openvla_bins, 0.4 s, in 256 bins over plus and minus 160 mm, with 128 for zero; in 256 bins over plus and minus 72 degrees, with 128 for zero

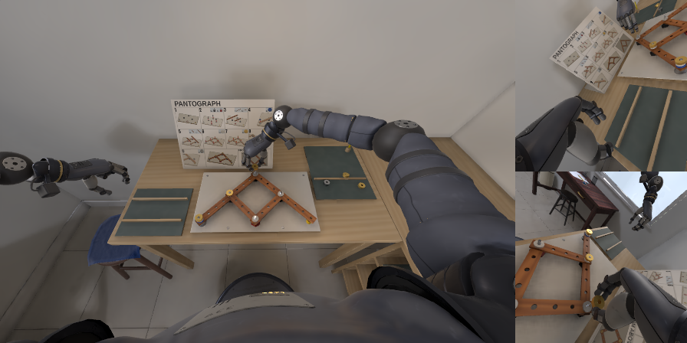R -9 -23 690, 0 61 79, -95 25 -20, 18, tips 14 31 124, 24 64 125, 6 64 125, -10 42 56, -22 42 51. L -475 48 577, 0 60 80, -56 66 -50, 41, tips 15 -19 124, 24 -75 125, 6 -75 125, -10 -40 65, -21 -39 59. Base. Head -9 53. Camera 640, 0 -61 -80

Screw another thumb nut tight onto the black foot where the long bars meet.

129 133 134 128 128 128 7 128 128 128 128 128 128 128 128 128 128 128 128 128 128 128 128 128 128 128 128 128 110 128 128 128 128 128 128 128 128 128 128 128 128 128 128 128 128 128 128 128 128
